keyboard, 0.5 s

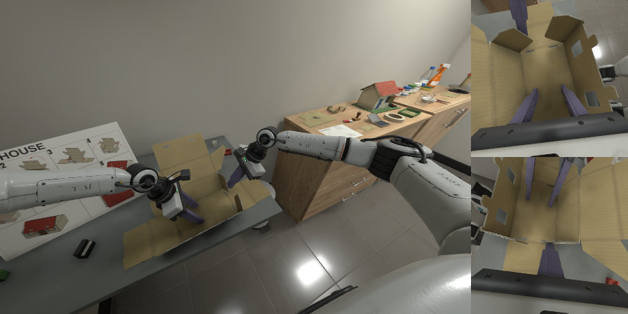R -22 493 417, -48 87 -1, -43 -23 87, 0. L -139 522 311, 36 92 18, 44 0 -90, 60. Base. Camera 540, 0 64 77, 100 0 0

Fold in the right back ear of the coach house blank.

R> a7 r1 s7 i1 l1
